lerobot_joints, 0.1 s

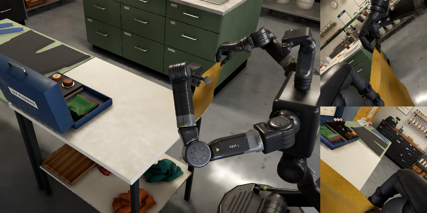R joints 110 36 -59 129 66 -106 78, 439 -90 273, 26 8 -96, 96 8 27, 0, tips 15 40 125, 23 49 125, 7 49 126, -10 43 56, -22 42 51. L joints 84 46 -33 100 118 -86 -26, 448 144 279, 2 -37 -93, -6 93 -37, 0, tips 11 -55 119, 22 -43 123, 3 -67 126, -10 -43 56, -22 -42 51. Torso joints 180. Base. Camera 2 1226 1044, 40 -68 -61, -85 -52 3
{"right_j1.pos": 110.2, "right_j2.pos": 36.4, "right_j3.pos": -59.2, "right_j4.pos": 129.2, "right_j5.pos": 66.3, "right_j6.pos": -105.8, "right_j7.pos": 78.4, "right_grip.pos": 0, "right_thumb_x.pos": 14.9, "right_thumb_y.pos": 40.1, "right_thumb_z.pos": 125.2, "right_index_x.pos": 22.6, "right_index_y.pos": 48.7, "right_index_z.pos": 125.2, "right_middle_x.pos": 7.4, "right_middle_y.pos": 49.2, "right_middle_z.pos": 126.4, "right_ring_x.pos": -10.1, "right_ring_y.pos": 43.2, "right_ring_z.pos": 55.8, "right_little_x.pos": -21.9, "right_little_y.pos": 41.6, "right_little_z.pos": 51.1, "left_j1.pos": 84.2, "left_j2.pos": 45.6, "left_j3.pos": -33.0, "left_j4.pos": 99.6, "left_j5.pos": 118.1, "left_j6.pos": -85.9, "left_j7.pos": -26.2, "left_grip.pos": 0, "left_thumb_x.pos": 10.5, "left_thumb_y.pos": -55.4, "left_thumb_z.pos": 119.0, "left_index_x.pos": 21.5, "left_index_y.pos": -42.6, "left_index_z.pos": 122.9, "left_middle_x.pos": 3.3, "left_middle_y.pos": -67.4, "left_middle_z.pos": 126.2, "left_ring_x.pos": -10.3, "left_ring_y.pos": -43.2, "left_ring_z.pos": 55.9, "left_little_x.pos": -22.0, "left_little_y.pos": -42.2, "left_little_z.pos": 50.9, "t1.pos": 179.9, "forward.pos": 0.0, "left.pos": 0.0, "turn_left.pos": 0.0}

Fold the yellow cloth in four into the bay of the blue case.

{"right_j1.pos": 113.7, "right_j2.pos": 36.4, "right_j3.pos": -61.6, "right_j4.pos": 128.0, "right_j5.pos": 68.5, "right_j6.pos": -105.7, "right_j7.pos": 77.2, "right_grip.pos": 0, "right_thumb_x.pos": 17.8, "right_thumb_y.pos": 65.6, "right_thumb_z.pos": 114.6, "right_index_x.pos": 20.7, "right_index_y.pos": 38.2, "right_index_z.pos": 120.7, "right_middle_x.pos": 4.6, "right_middle_y.pos": 36.2, "right_middle_z.pos": 119.4, "right_ring_x.pos": -10.0, "right_ring_y.pos": 42.8, "right_ring_z.pos": 55.8, "right_little_x.pos": -21.3, "right_little_y.pos": 40.8, "right_little_z.pos": 51.3, "left_j1.pos": 83.3, "left_j2.pos": 45.9, "left_j3.pos": -32.7, "left_j4.pos": 100.2, "left_j5.pos": 118.2, "left_j6.pos": -85.3, "left_j7.pos": -26.6, "left_grip.pos": 0, "left_thumb_x.pos": 17.2, "left_thumb_y.pos": -64.5, "left_thumb_z.pos": 114.8, "left_index_x.pos": 20.2, "left_index_y.pos": -37.2, "left_index_z.pos": 120.7, "left_middle_x.pos": 4.0, "left_middle_y.pos": -59.5, "left_middle_z.pos": 123.3, "left_ring_x.pos": -10.6, "left_ring_y.pos": -42.9, "left_ring_z.pos": 55.6, "left_little_x.pos": -21.6, "left_little_y.pos": -42.1, "left_little_z.pos": 50.8, "t1.pos": 178.7, "forward.pos": 0.0, "left.pos": 0.0, "turn_left.pos": 0.0}
